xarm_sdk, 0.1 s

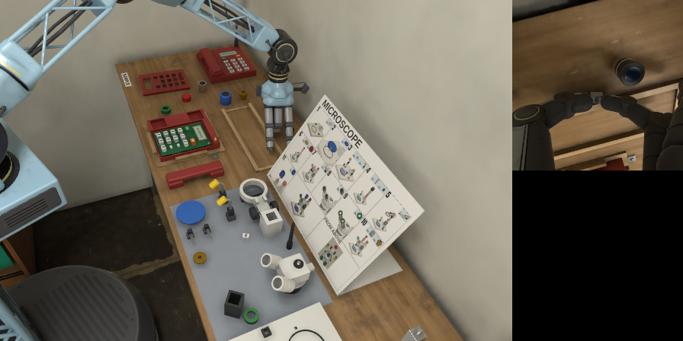R 851 -126 24, -8 -9 -99, -62 -77 12, 10, tips 0 -19 158, 30 117 163, 0 14 160, -30 114 166. Base. Camera 21 -802 933, 51 46 -72, 70 -71 5
arm.set_servo_cartesian([851.4, -126.0, 23.5, 173.1, 0.3, -38.7])
arm.set_gripper_position(53)
arm.move_thumb(0.0, -18.6, 158.0)
arm.move_index(30.3, 117.2, 163.2)
arm.move_middle(0.0, 14.2, 160.2)
arm.move_ring(-30.3, 114.5, 165.7)
base.move(0.0, 0.0, 0.0)

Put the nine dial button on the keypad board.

arm.set_servo_cartesian([828.9, -115.6, 45.1, 173.3, 0.3, -25.0])
arm.set_gripper_position(0)
arm.move_thumb(0.0, -16.0, 156.9)
arm.move_index(30.3, 112.5, 166.2)
arm.move_middle(0.0, 11.1, 158.6)
arm.move_ring(-30.3, 117.7, 162.6)
